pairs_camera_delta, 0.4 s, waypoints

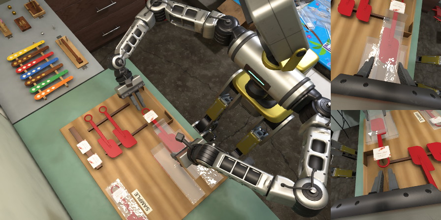R -105 -16 1123, 43 82 39, -77 55 -32, 14. L 59 155 1024, -35 5 93, 77 -55 32, 62. Base. Camera 1065, 4 -46 -88

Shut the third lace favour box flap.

R: position x=+5 y=+6 z=-3 rotation rx=+0.1 ry=+0.0 rz=+0.1 | L: position x=+0 y=+0 z=+0 rotation rx=+0.1 ry=+0.0 rz=+0.0 grip=-4 | base forward=+0 left=+0 turn_left=+0.0
